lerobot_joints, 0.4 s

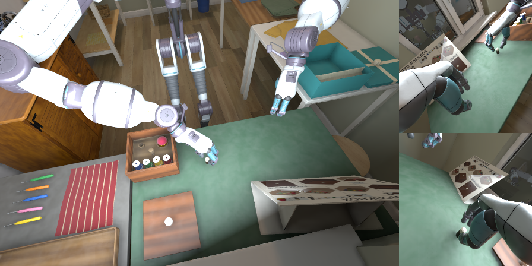R joints 93 39 -117 112 5 -33 79, 596 13 54, 15 15 -98, 69 69 21, 30, tips 22 33 153, 33 83 155, 9 84 155. L joints 55 87 -66 131 43 -37 39, 486 339 164, 0 0 -100, -91 42 0, 28, tips 21 -34 153, 34 -82 155, 9 -82 155. Torso joints 506. Base. Camera 939 -33 745, -56 5 -83, 18 98 -7
{"right_j1.pos": 93.0, "right_j2.pos": 39.3, "right_j3.pos": -116.7, "right_j4.pos": 111.6, "right_j5.pos": 4.6, "right_j6.pos": -33.2, "right_j7.pos": 79.0, "right_grip.pos": 25, "right_thumb_x.pos": 21.6, "right_thumb_y.pos": 33.0, "right_thumb_z.pos": 153.0, "right_index_x.pos": 33.4, "right_index_y.pos": 83.2, "right_index_z.pos": 154.9, "right_middle_x.pos": 8.8, "right_middle_y.pos": 83.7, "right_middle_z.pos": 154.5, "left_j1.pos": 54.9, "left_j2.pos": 87.0, "left_j3.pos": -66.5, "left_j4.pos": 131.5, "left_j5.pos": 42.6, "left_j6.pos": -37.1, "left_j7.pos": 38.7, "left_grip.pos": 23, "left_thumb_x.pos": 20.8, "left_thumb_y.pos": -34.1, "left_thumb_z.pos": 153.4, "left_index_x.pos": 33.9, "left_index_y.pos": -82.2, "left_index_z.pos": 155.0, "left_middle_x.pos": 9.0, "left_middle_y.pos": -82.1, "left_middle_z.pos": 154.8, "t1.pos": 506.4, "forward.pos": 0.0, "left.pos": 0.0, "turn_left.pos": 0.0}

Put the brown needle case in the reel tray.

{"right_j1.pos": 91.0, "right_j2.pos": 39.1, "right_j3.pos": -116.0, "right_j4.pos": 110.3, "right_j5.pos": 3.1, "right_j6.pos": -32.8, "right_j7.pos": 79.0, "right_grip.pos": 25, "right_thumb_x.pos": 21.5, "right_thumb_y.pos": 33.1, "right_thumb_z.pos": 153.1, "right_index_x.pos": 33.3, "right_index_y.pos": 83.8, "right_index_z.pos": 154.3, "right_middle_x.pos": 8.8, "right_middle_y.pos": 84.3, "right_middle_z.pos": 153.9, "left_j1.pos": 54.9, "left_j2.pos": 87.0, "left_j3.pos": -66.5, "left_j4.pos": 131.5, "left_j5.pos": 42.6, "left_j6.pos": -37.1, "left_j7.pos": 38.7, "left_grip.pos": 23, "left_thumb_x.pos": 20.9, "left_thumb_y.pos": -34.2, "left_thumb_z.pos": 153.4, "left_index_x.pos": 33.9, "left_index_y.pos": -82.4, "left_index_z.pos": 155.0, "left_middle_x.pos": 9.0, "left_middle_y.pos": -82.1, "left_middle_z.pos": 154.8, "t1.pos": 506.4, "forward.pos": 0.0, "left.pos": -0.1, "turn_left.pos": 0.0}
